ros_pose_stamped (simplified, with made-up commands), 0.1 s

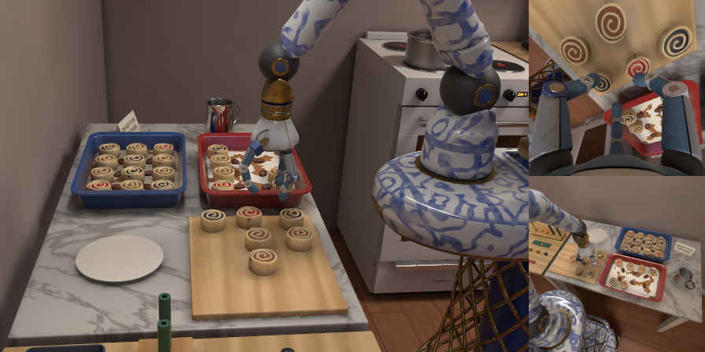R 436 1 106, -1 -1 -100, 48 -87 0, 54, tips 0 -35 146, 30 17 146, -31 18 146. Base. Camera 626 1088 631, -14 -90 -41, -99 14 5
pose: {position: {x: 0.4355, y: 0.0013, z: 0.1064}, orientation: {x: 0.968, y: 0.250, z: -0.005, w: 0.002}}
gripper: {position: 0.0542}
thumb: {thumb_x: 0.0000, thumb_y: -0.0351, thumb_z: 0.1464}
index: {index_x: 0.0300, index_y: 0.0174, index_z: 0.1463}
middle: {middle_x: -0.0308, middle_y: 0.0179, middle_z: 0.1463}
base: {forward: 0.0000, left: 0.0000, turn_left: 0.000}

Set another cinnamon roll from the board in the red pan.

pose: {position: {x: 0.4516, y: 0.0680, z: 0.1061}, orientation: {x: 0.965, y: 0.263, z: -0.003, w: -0.002}}
gripper: {position: 0.0541}
thumb: {thumb_x: 0.0000, thumb_y: -0.0351, thumb_z: 0.1463}
index: {index_x: 0.0301, index_y: 0.0174, index_z: 0.1463}
middle: {middle_x: -0.0309, middle_y: 0.0179, middle_z: 0.1462}
base: {forward: 0.0002, left: 0.0000, turn_left: 0.000}
